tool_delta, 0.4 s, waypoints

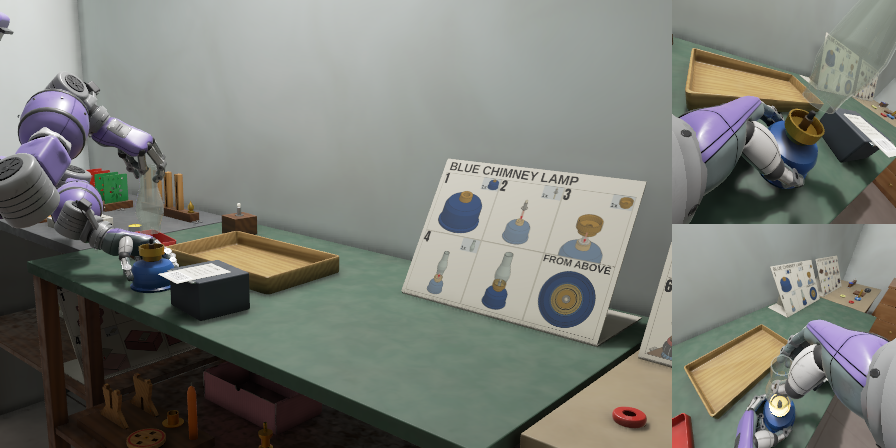R -386 239 1501, 14 87 48, 96 0 -29, 29, tips 16 24 124, 23 68 125, 6 68 126, -10 42 57. L -391 452 1510, 49 55 -68, -81 0 -58, 79, tips 15 1 125, 24 -93 125, 6 -94 125, -10 -42 56. Base. Camera 482, 0 22 97, 100 0 0

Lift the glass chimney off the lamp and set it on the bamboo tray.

R504500494500500500485t500512498i499495499m500493498r500501499 L500500499500500500485t502463497i499520500m500517498r500500500 B500499500
